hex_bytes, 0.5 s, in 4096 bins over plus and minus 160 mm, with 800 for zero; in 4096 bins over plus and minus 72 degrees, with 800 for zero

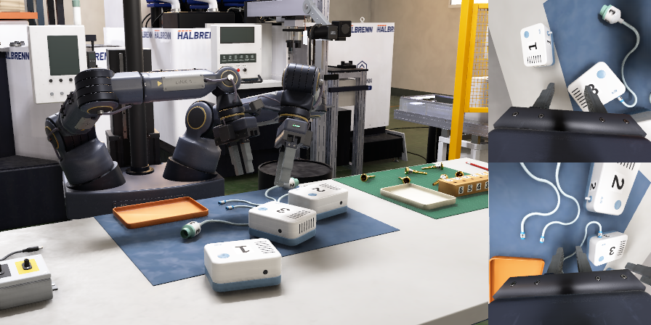R -2 352 1374, 21 94 -27, 75 -34 -57, 24. L 80 323 1174, -20 91 -37, -10 36 93, 59. Camera 466, 0 24 97, 100 0 0

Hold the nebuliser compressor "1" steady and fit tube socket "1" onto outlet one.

8B96189889EF6BF980C8987B7677B28688F062DDF8
